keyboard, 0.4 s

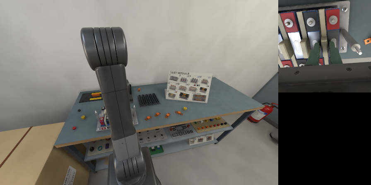R -101 564 510, 0 100 0, 98 0 20, 20. Base. Head -11 38. Camera 684, 0 62 79, 100 0 0

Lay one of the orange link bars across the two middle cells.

> d3 r32 w1 e1
